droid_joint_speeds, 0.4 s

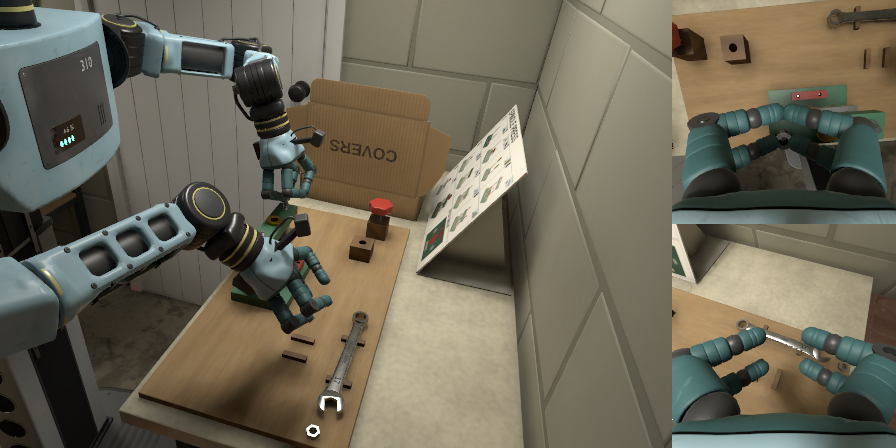R joints 70 59 -87 127 -155 63 -17, 531 -153 991, 75 14 -64, 18 -98 0, 30, tips 19 -23 109, 19 23 109, -19 23 109, -19 -23 109. L joints 76 43 -77 123 -115 89 -28, 450 93 1013, 33 -8 -94, -27 -96 -1, 0, tips 19 6 108, 19 -7 108, -19 -13 109, -19 12 109. Torso joints 739. Base. Camera 563 -669 1443, -4 85 -52, 99 9 7

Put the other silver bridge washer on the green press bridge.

[0.00, 0.00, 0.00, 0.00, 0.00, 0.00, 0.00, 0.74, 0.000, 0.000, 0.000, 0.000, 0.000, 0.000, 0.000, 0.000, 0.000, 0.000, 0.000, 0.000, -0.02, 0.00, -0.02, -0.02, -0.03, -0.03, -0.01, 1.00, 0.000, 0.000, 0.000, 0.000, 0.000, 0.000, 0.000, 0.000, 0.000, 0.000, 0.000, 0.000, 0.000, 0.000, 0.000, 0.000]
